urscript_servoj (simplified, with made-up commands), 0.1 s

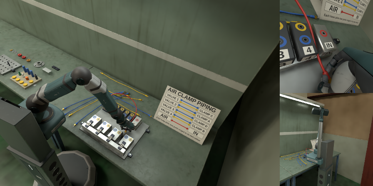R joints 62 47 110 -2 6, 325 -448 30, -4 20 -98, 39 -90 -20, 1, tips 18 34 106, 19 57 107, 7 43 66. Torso joints 698. Base. Camera -361 -746 1156, 68 23 -70, 39 -92 9
servoj([1.0734, 0.8159, 1.9159, -0.0350, 0.1082])
rq_move(251)
set_thumb([0.018, 0.034, 0.106])
set_index([0.019, 0.057, 0.107])
set_middle([0.007, 0.043, 0.066])
set_torso([0.698])
set_base([0.000, 0.000, 0.0000])

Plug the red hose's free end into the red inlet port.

servoj([1.0714, 0.7197, 1.9595, 0.0044, 0.1394])
rq_move(255)
set_thumb([0.019, 0.043, 0.101])
set_index([0.021, 0.049, 0.103])
set_middle([0.007, 0.045, 0.064])
set_base([0.000, 0.000, 0.0001])
